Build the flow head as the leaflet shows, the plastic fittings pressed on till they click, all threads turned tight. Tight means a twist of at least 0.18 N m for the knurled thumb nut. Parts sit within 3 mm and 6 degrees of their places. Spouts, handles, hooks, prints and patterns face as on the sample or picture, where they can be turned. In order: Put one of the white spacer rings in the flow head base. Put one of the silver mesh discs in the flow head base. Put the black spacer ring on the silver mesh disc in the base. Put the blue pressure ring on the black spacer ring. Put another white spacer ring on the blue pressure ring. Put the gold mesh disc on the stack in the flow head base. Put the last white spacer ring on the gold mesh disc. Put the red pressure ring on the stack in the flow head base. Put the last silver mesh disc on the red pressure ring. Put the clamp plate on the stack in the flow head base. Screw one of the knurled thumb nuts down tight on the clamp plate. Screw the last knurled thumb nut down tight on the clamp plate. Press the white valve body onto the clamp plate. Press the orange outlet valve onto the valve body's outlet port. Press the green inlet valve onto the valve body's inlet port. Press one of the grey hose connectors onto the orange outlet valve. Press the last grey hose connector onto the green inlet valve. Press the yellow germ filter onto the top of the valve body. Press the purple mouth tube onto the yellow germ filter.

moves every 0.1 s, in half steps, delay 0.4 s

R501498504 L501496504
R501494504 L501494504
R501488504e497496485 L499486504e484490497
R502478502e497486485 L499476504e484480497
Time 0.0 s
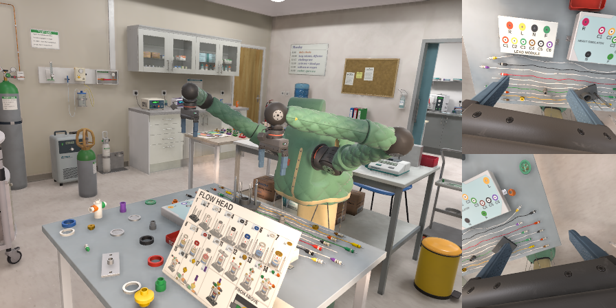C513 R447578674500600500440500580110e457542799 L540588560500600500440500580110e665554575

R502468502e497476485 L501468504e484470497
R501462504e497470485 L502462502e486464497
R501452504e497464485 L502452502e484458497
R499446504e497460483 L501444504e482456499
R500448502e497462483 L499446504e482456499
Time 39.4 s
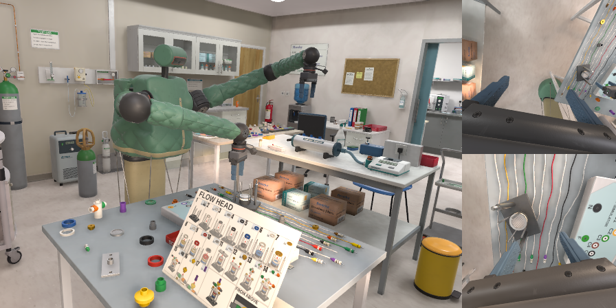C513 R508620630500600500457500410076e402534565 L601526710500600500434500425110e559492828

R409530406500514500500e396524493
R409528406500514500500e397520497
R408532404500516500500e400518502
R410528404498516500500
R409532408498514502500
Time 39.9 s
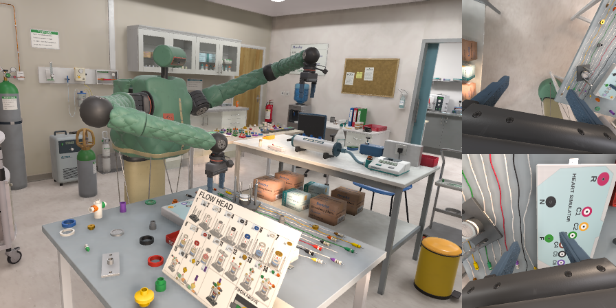C513 R484628605500600500444500417076e370539559 L601526710500600500434500425110e559493829

R411530408500514500500
R413528409500514500500
R411528408500516500500e428512515
R411528408500516500500e436508517
R413528409498514500500e444510518
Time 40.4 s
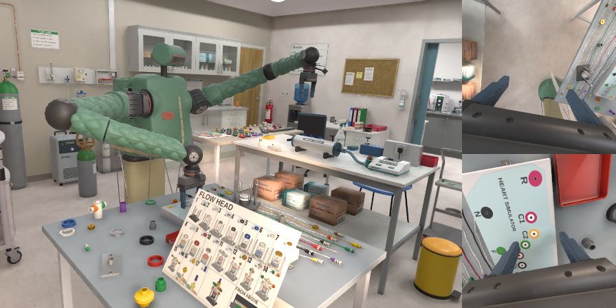C513 R459637579500600500433500425076e340543560 L600526710500600500434500425110e560492829

R421524420498512502500e459510515
R437518435500510502500e472510511
R452514451500508500500e480504507
R469508470498506500500
R484500485
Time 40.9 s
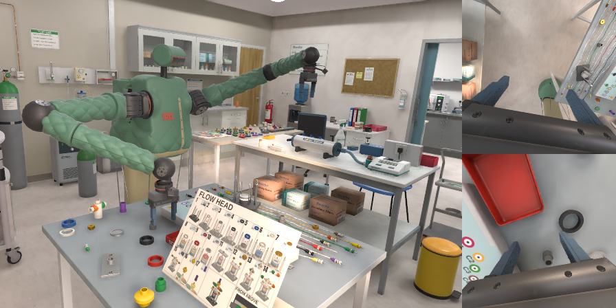C513 R436646554501600500424501435076e317546566 L600526709500600500434500425110e560493828

hold
hold
hold
hold
hold
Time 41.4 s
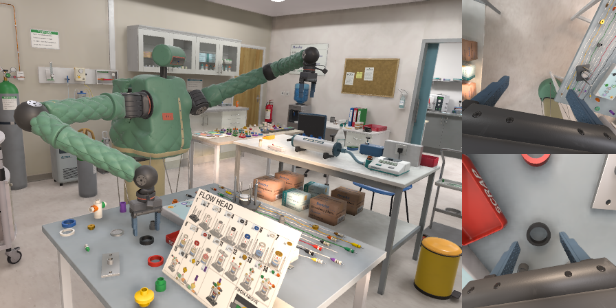C513 R424650542500600500420500441076e309547569 L600525709500600500434500425110e560493828

R501496506
R503496507
hold
hold
R500498502500500500493
R500508502
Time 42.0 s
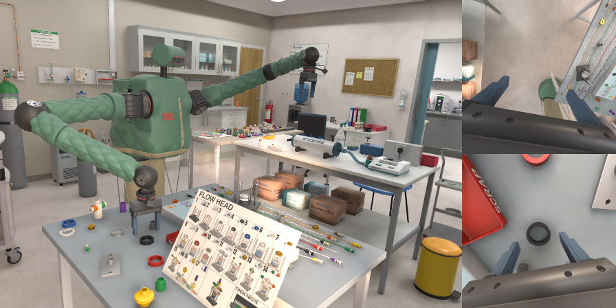C513 R424650543500600500420500440076e309547569 L600525709500600500434500425110e560493828

R500518502
R498526502
R500530502
R500524502
R498514502
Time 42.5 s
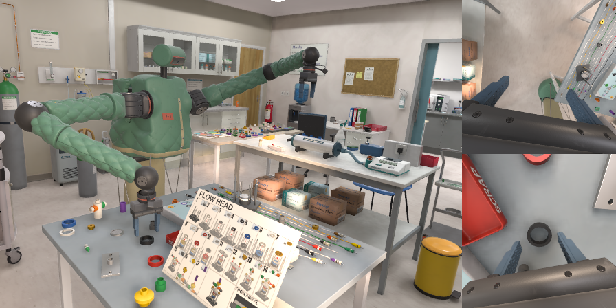C513 R425651543500600500420500440069e310548569 L600525709500600500434500425110e560493828

R498504502
hold
R500496502500500500478
hold
hold
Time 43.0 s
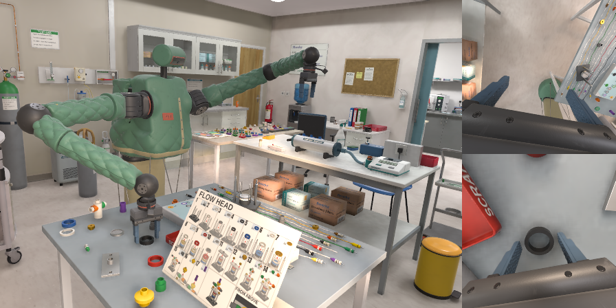C513 R425658543500600500420500440069e312549568 L600526709500600500434500425110e560493828

hold
hold
R499496504500500500493
R499496504500500500504
hold
hold
